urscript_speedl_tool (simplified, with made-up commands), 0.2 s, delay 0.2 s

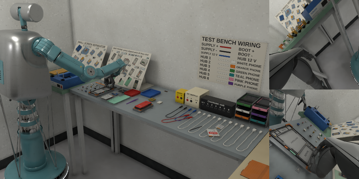R -198 723 1940, -1 100 -3, -74 1 67, 2, tips 18 33 107, 19 58 108, 7 44 65. L -938 823 2010, 0 100 0, -67 0 -75, 96, tips 15 12 123, 21 -106 124, 4 -106 125. Base. Camera 1543, 0 36 93, 100 1 0

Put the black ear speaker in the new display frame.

right: speedl(in_tool([0.001, 0.003, 0.005, 0.00, 0.00, 0.00]), a=5)
right: rq_move(254)
right: set_thumb([0.000, 0.000, 0.000])
right: set_index([0.000, 0.000, 0.000])
right: set_middle([0.000, 0.000, 0.000])
left: speedl(in_tool([0.000, 0.000, 0.000, 0.00, 0.00, 0.00]), a=5)
left: rq_move(0)
left: set_thumb([0.000, 0.000, 0.000])
left: set_index([0.000, 0.000, 0.000])
left: set_middle([0.000, 0.000, 0.000])
set_base([0.000, 0.000, 0.00])
